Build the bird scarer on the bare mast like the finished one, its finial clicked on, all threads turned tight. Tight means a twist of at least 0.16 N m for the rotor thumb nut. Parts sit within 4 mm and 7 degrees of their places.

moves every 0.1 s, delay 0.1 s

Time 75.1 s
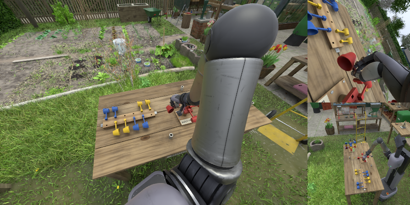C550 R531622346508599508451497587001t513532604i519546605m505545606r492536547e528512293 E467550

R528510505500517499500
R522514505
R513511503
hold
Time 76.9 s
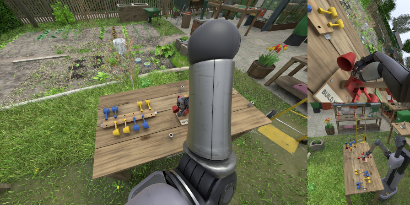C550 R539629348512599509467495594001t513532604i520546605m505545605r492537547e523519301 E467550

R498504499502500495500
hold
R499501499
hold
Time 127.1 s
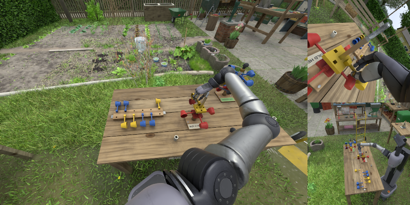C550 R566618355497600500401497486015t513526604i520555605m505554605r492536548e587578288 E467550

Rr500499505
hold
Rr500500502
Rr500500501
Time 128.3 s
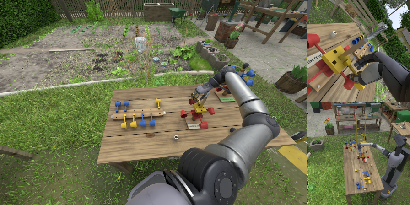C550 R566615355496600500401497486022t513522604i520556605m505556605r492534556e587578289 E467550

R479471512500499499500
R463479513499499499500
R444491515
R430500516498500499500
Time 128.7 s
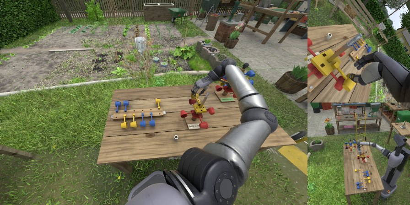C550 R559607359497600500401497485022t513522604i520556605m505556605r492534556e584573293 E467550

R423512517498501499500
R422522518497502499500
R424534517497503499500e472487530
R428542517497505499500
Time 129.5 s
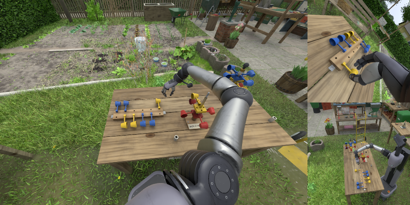C550 R515624369500600493400500490022t513522604i520556605m505556605r492534556e565566312 E467550

R471538502
R485531501
R494520499
R498510499
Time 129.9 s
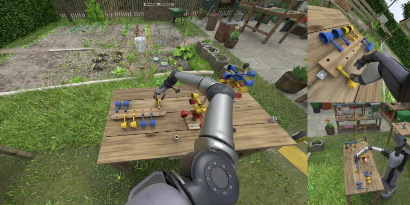C550 R506636371501600491400500492022t513522604i520556605m505556605r492534556e558568316 E467550

hold
hold
hold
R500507499
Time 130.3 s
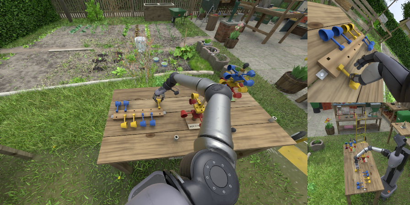C550 R506638371501600492400500492022t513522604i520556605m505556605r492534556e558569316 E467550

R500514499500500501500t500502500i500498500m500498500
R500522499t500504500r500500499
R500524499t500502500r500499500
R500523499t500504499i500498499m500498499r500500499
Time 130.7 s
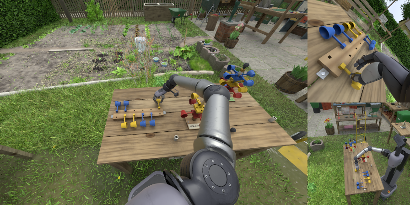C550 R506643370500600491400499492017t513525604i520554605m505554605r492534555e557571317 E467550

R500519499t500499500i501500500m500501500r500500501
R500513499t499499500m500500501
Ri500501501
hold
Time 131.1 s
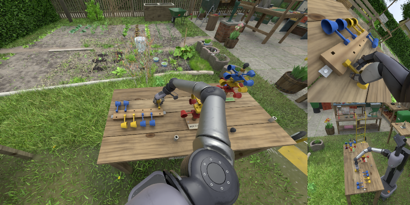C550 R506648370500600491400499492017t513525604i520554605m505554606r492534556e555573318 E467550

Rt500503500i500496500m500496499
R499499499i500494500m500494500r500500499
Rt500504501i500494500
Rt500503501i500494500m500495500
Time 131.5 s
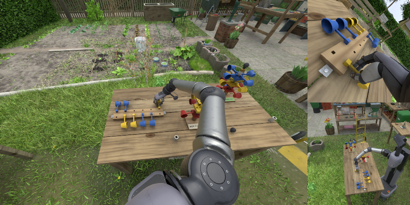C550 R506649370500600491400499492010t513527604i520550606m506550606r492534555e555573318 E467550

Rt500504500i500494499m500494499
Rt500506500i500494500m500494500
R500498499t500506500i500498500m500495500
R500495499t500505498i499498499m500499499
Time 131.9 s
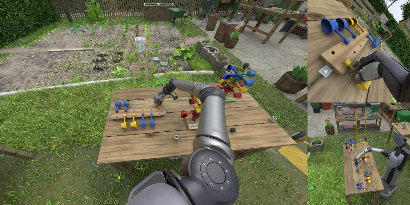C550 R506648370500600492400499492003t513530606i521546607m506545606r492534555e555573318 E467550

R500490499t501510496i498495497m499497497r500500498
R500484499t502516493i498493496m499494495
R500479499r500500497
R500476499m499495497
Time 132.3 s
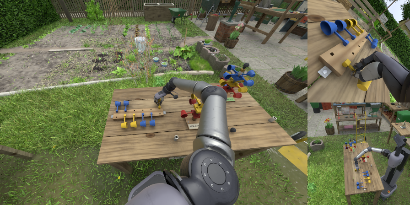C550 R506645370500600492400499492001t513531604i520545606m505545605r492534553e556571317 E467550

R500476499t501514495r500500498
R499481499t501513495r500500498
hold
Rm500494497r500500498
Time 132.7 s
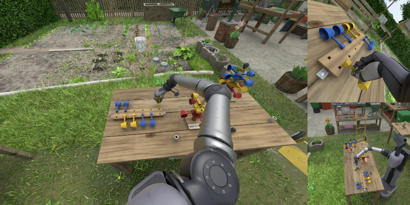C550 R506639370500600492400499492001t512531604i520545605m504545605r492534551e558569316 E467550

hold
R500499499r500500498
hold
hold
Rr500501499
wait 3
R500491497501501500500r500501499
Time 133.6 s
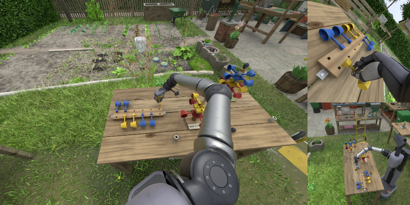C550 R506639370500600491400499492001t512531604i520545605m505545605r492535548e558569316 E467550

R502481494501502500500e515497492
R506469481501507499500
R511461467501512498500
R515454451501517498500
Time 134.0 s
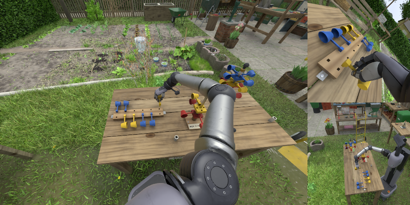C550 R507633368500600492400500496001t512531604i520545605m505545605r492536547e566567311 E467550

R517450440501521498500
R517450436502523498500
R516453439502522498500
R513463451502519498500
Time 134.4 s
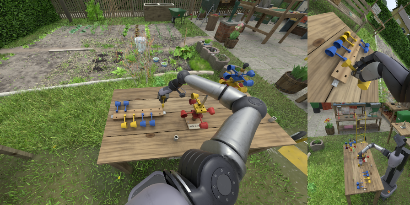C550 R512618351501600494401502517001t512531604i520545605m505545605r492536547e584574293 E467550

R510473465501514498500
R506485479
hold
hold
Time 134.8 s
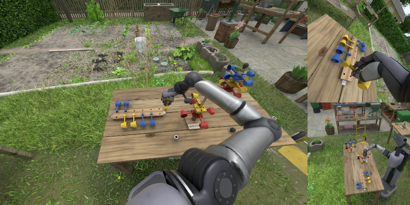C550 R516610340502600495405504531001t512531604i520545605m505545605r492536547e588580285 E467550

hold
R499499499
hold
B500500499
B498501491
B495503477
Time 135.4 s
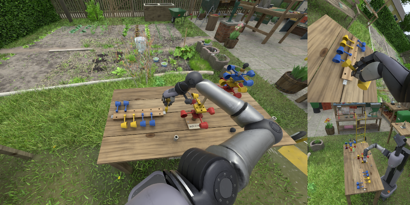C550 R516610339502600495405504532001t512531604i520545605m505545605r492536547e588580285 E467550

B491506460
B488508446
B486510435
B485511430
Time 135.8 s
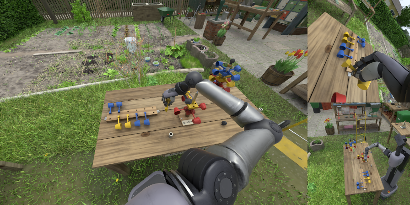C550 R516610339502600495405504532001t512531604i520545605m505545605r492536547e590580281 E467550

Ri498492496 B485511429
B486510433
B488508442
B490507455
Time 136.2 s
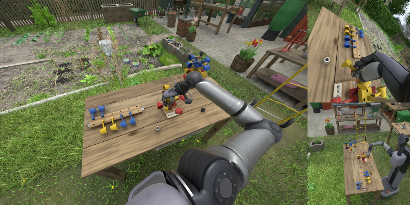C550 R516610339502600495405504532001t512531604i520545605m505545605r492536547e589580283 E467550

B493504471
B497502487
hold
hold
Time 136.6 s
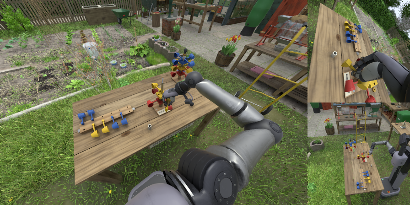C550 R516610339502600495405504532001t512531604i520545605m505545605r492536547e588580285 E467550

hold
hold
hold
R502499504500503500500
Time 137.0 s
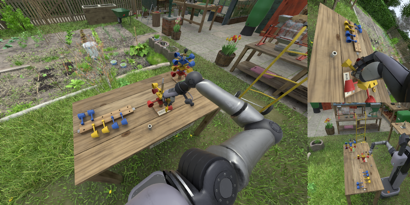C550 R516610339502600495405504532001t512531604i520545605m505545605r492536547e588580285 E467550

R505499510500507499500
R510498522501514499500
R516497533502521498500
R522495548502529497500
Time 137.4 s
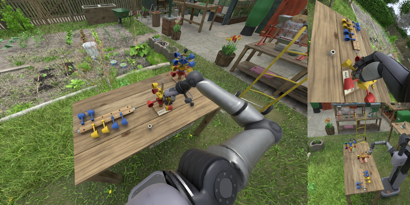C550 R518610343502600495408504540001t512531604i520545605m505545605r492536547e588580285 E467550

R525493560503534497500
R524491569503536497500
R520490572504535497500
R510492568504531496500
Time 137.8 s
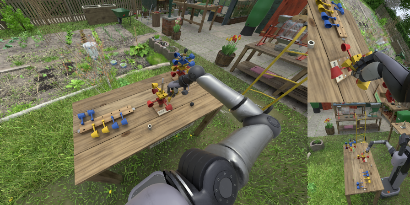C550 R525608361504600496427506569001t512531604i520545605m505545605r492536547e585575292 E467550

R499495558504526497500
R489503540503519497500
R484510523503512498500
R483515508
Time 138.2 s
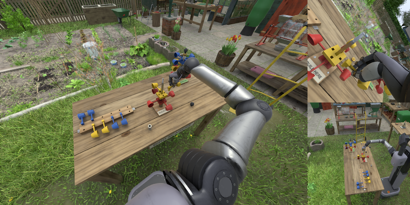C550 R525608379506600497450505586001t512531604i520545605m505545605r492536547e579568300 E467550

R485516500
R489511497501501500500
R494506497
hold
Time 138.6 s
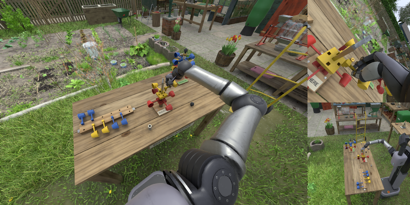C550 R522612379507600499452504588001t512531604i520545605m505545605r492536547e577567302 E467550

hold
hold
R498501498500502497500
R497502498501503495500
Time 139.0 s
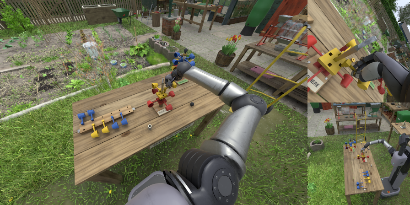C550 R522612379507600499452504588001t512531604i520545605m505545605r492536547e577568302 E467550

R496503498501503495500
R497504498
R499504498
R500504499
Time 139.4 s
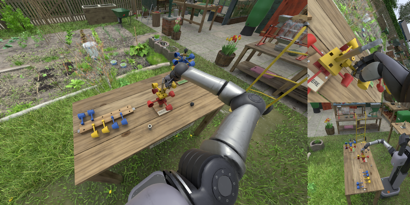C550 R521613379511599499455506589001t512531604i520545605m505545605r492536547e577567302 E467550

R500504499
R499504499
R499504499499500503500
R500504499498501505500
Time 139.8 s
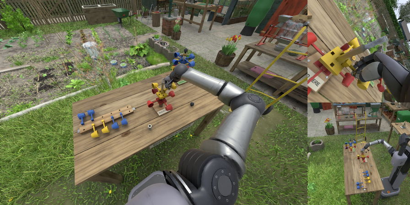C550 R521615379510599499455506589001t512531604i520545605m505545605r492536547e577567302 E467550

R500503499498501505500
hold
R499500499499500501500
hold
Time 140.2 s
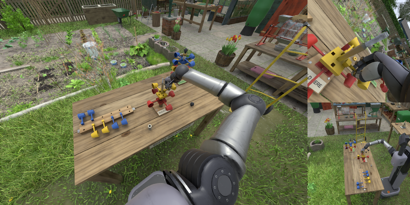C550 R521616379506600497455505589001t512531604i520545605m505545605r492536547e577568302 E467550

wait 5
R499500499
hold
hold
R499502499500500501500
R499504499501500502500
R500506498501500503500
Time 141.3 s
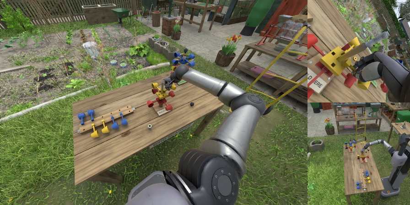C550 R521616379506600497455506589001t512531604i520545605m505545605r492536547e577568302 E467550

R500506498502500504500t501510497i498494498m500495498
R500505498501500503500t501503499i499498499m500498499
Rt500499500i500501500m500501500
Rt500498500i501502500m500502500
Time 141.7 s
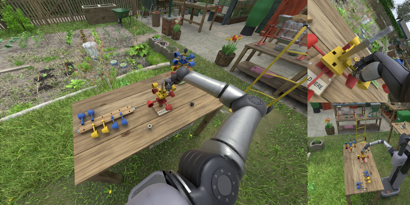C550 R521618378503600498455503589003t512530604i519545605m505546605r492536547e578569301 E467550

Rt500497500i501503500m500504500
Rt501496500i500504500m500504500
Rt501493500i500509500m500509500r500499504
hold
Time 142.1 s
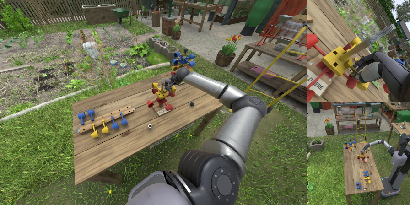C550 R521619378502600498455503589010t512527604i520549605m505550605r492536547e578569301 E467550

Rr500500505
Rr500499505
hold
Rr500499503
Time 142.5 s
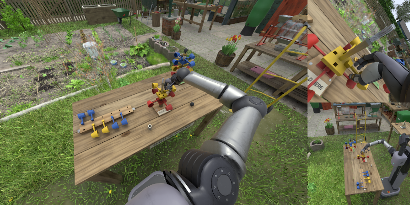C550 R521619378502600498455503589022t512522604i520556605m505556605r492534554e578569301 E467550

hold
hold
R500491500
R502483501
R504471503500499500500
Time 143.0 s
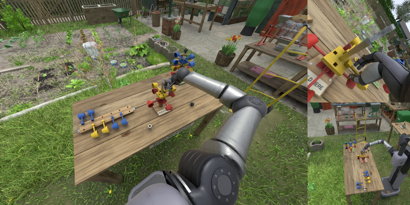C550 R521618378502600498455503589022t512522604i520556605m505556605r492534555e578569301 E467550

R505464506501497500500
R497462511502489501500
R485466515502480501500
R468468518503469502500
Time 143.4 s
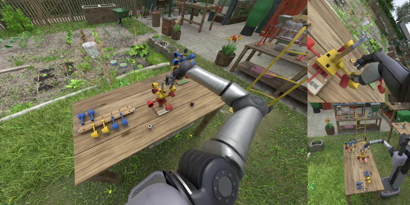C550 R522607381502600499450502587022t512522604i520556605m505556605r492534555e577566302 E467550

R451470518505461502500
R435475510507458502500
R423482499508459502500
R417492486508463502500e462493524
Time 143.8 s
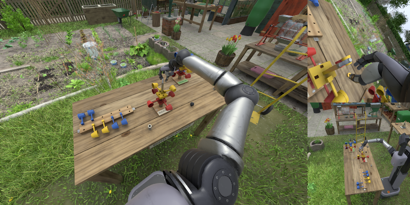C550 R507599386500600504420497561022t512522604i520556605m505556605r492534555e566560311 E467550

R415501475507468502500
R417508466506472501500
R420514459505476501500
R422517455505478500500
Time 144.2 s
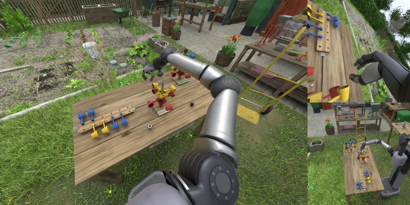C550 R478600378495599511404493526022t512522604i520556605m505556605r492534555e555558316 E467550

R425520452505479500500
R426522450505480500500e464500512
R428524449504481500500e460503512
R429525447504481499500e456504511
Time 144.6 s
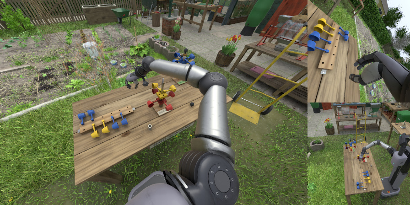C550 R458605365493599515401492507022t512522604i520556605m505556605r492534555e544558320 E467550

R430526446504481499500e452503509
R431527445504481499500e448505507
R432528445504481499500e445507504
R433529445504482498500e441511501
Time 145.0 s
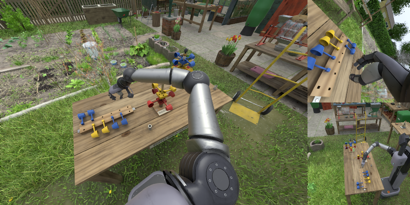C550 R436614349492598517401494486022t512522604i520556605m505556605r492534555e529559323 E467550

R434529444504482498500
R434529444504482498500
R436529445504482498500
R444532452504484499500
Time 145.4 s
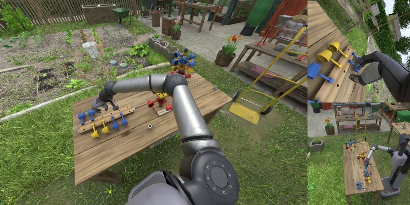C550 R416623333490598519406497467022t512522604i520556605m505556605r492534555e509563321 E467550

R455535461503487499500
R471535474
R484531485501495500500
R493521493
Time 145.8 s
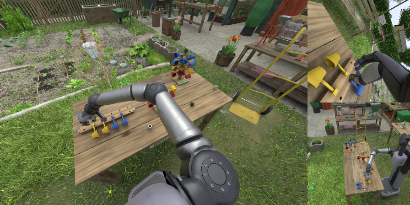C550 R402634322489597521411500455022t512522604i520556605m505556605r492534555e496570317 E467550

hold
hold
hold
hold
